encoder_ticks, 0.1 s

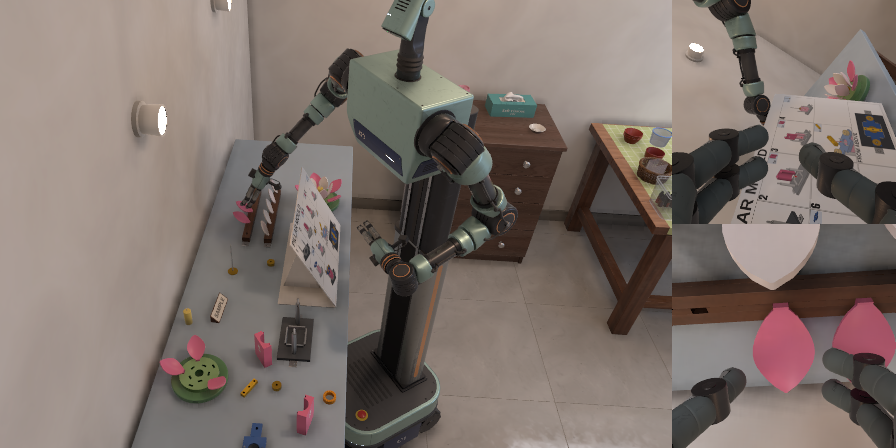R joints -39 47 89 15 -30 -31, 280 -563 884, 40 -27 -88, 56 83 0, 50, tips 0 -34 145, 12 34 147, -12 33 147. L joints -42 2 115 85 -96 -79, 139 13 1097, -15 -99 -8, -45 14 -88, 20, tips 0 19 145, 12 -18 147, -12 -18 146. Torso joints 945. Base. Camera 934 1043 2192, -43 -64 -64, -85 52 5
1604,2586,3063,2223,1712,1692,50,0,-34,145,12,34,147,-12,33,147,1574,2069,3357,3014,955,1147,20,0,19,145,12,-18,147,-12,-18,146,945,0,0,2048

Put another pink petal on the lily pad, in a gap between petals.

1616,2573,3048,2225,1715,1674,51,0,-34,145,12,34,147,-12,33,147,1574,2069,3357,3014,955,1147,20,0,18,145,12,-18,147,-12,-18,146,945,0,0,2048
